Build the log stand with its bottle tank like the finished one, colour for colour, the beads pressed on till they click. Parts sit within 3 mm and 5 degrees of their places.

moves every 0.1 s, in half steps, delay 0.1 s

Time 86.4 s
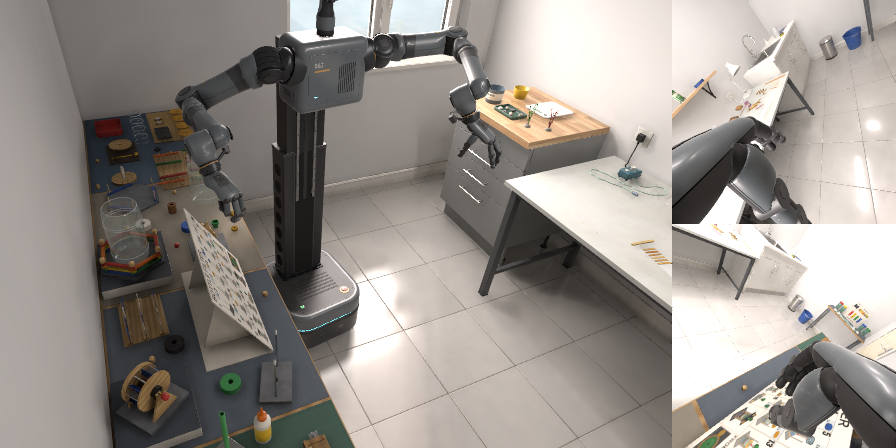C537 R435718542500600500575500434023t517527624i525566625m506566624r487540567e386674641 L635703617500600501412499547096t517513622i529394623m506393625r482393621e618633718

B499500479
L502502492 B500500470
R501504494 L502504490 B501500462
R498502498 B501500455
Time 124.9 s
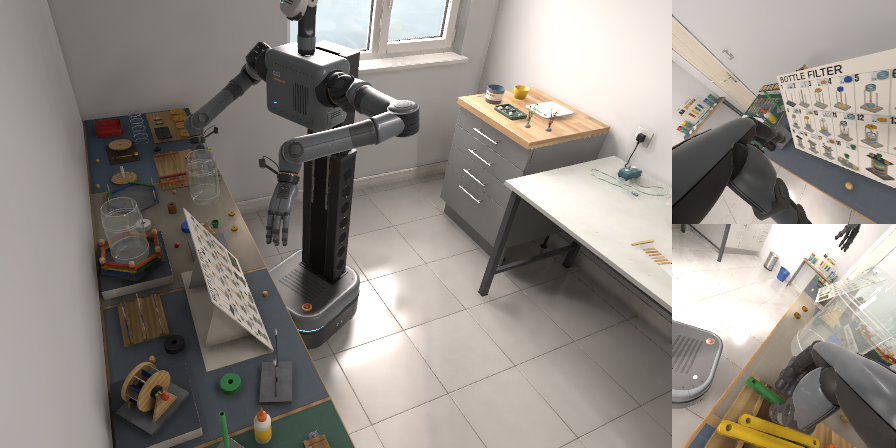C537 R379781694500600500540500409018t517530624i525563625m506564625r487540566e420695773 L469720529500600500516500599096t517513622i529394623m506393625r482393621e558651577

R500510500
R500510500
R500510500
R500510500
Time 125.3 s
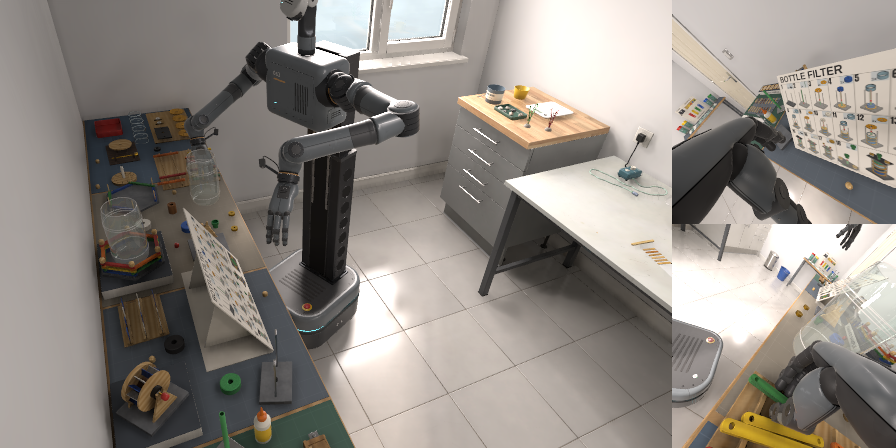C537 R379783694500600499540500409018t517530624i525563625m506564625r487540566e420695773 L469720529500600500516500599096t517513622i529394623m506393625r482393621e558651577

R500500500
Rt499501500
hold
hold
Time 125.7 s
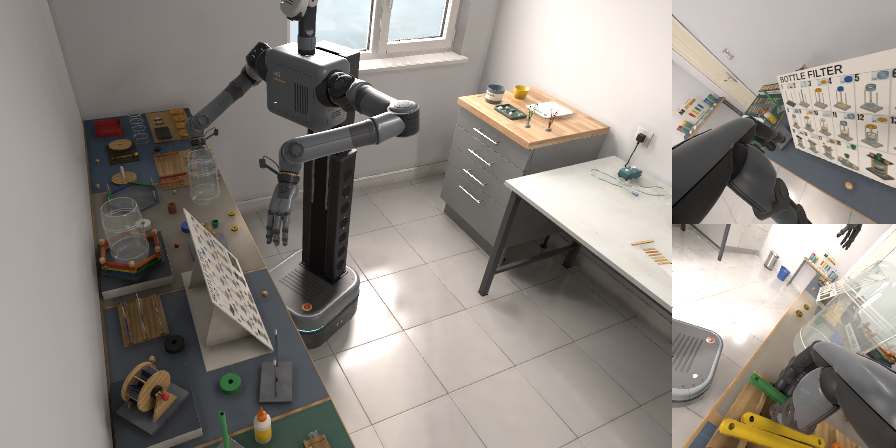C537 R379783694500600500540500409018t517530624i525563625m506564625r487540566e420696773 L469720529500600500516500599096t517513622i529394623m506393625r482393621e558651577

hold
hold
Rt500502500i500498500m500497500
Rt500505500i500495500m500495500
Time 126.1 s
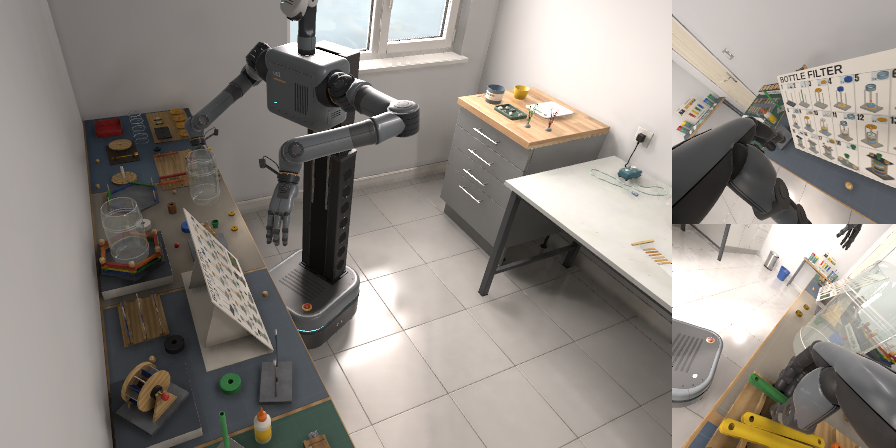C537 R379783694500600500540500409017t516530624i525563625m506564625r487540566e420696773 L470720529500600500516500599096t517513622i529394623m506393625r482393621e558651577

Rm500495500
Rt500505500i500495500m500494500
Ri500495500m500494500
Rt501506498i500497499m500497498
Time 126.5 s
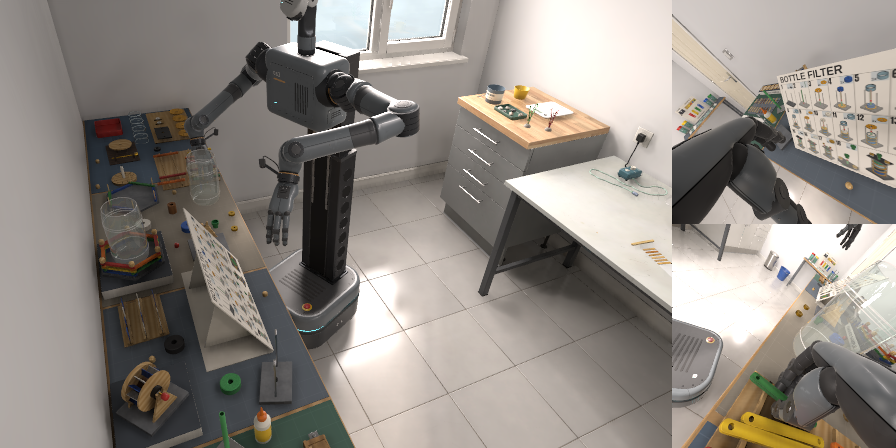C537 R379783694500600499540500409008t516533624i525558625m506558625r487540566e420696773 L470720529500600500516500599096t517513622i529394623m506393625r482393621e558651577

Rt503520492i499491496m500492495r500500498
Rt505533484i499485493m500486491r500500497
Rt505537481i499482491m500483490r500500497
Rt505535482i498481491r500500497
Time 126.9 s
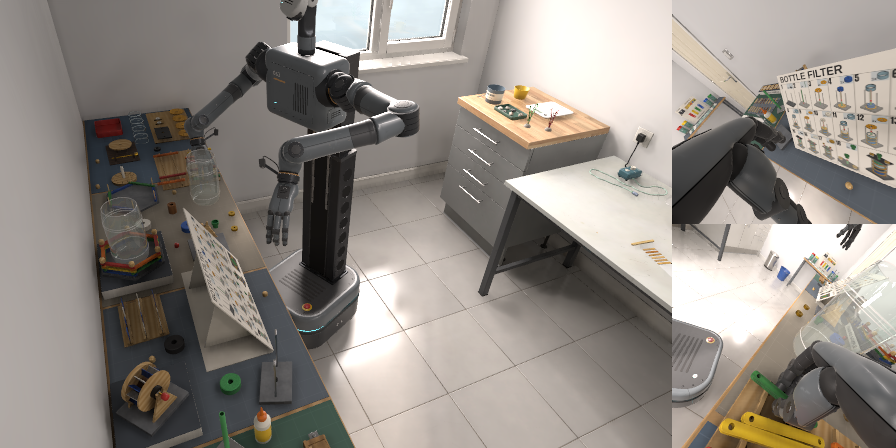C537 R379783694500600499540500409005t517536623i524558624m506557624r487540564e420696773 L469720529500600500516500599096t517513622i529394623m506393625r482393621e558651577

Rr500500497
Rr500500497
Rr500500497
hold
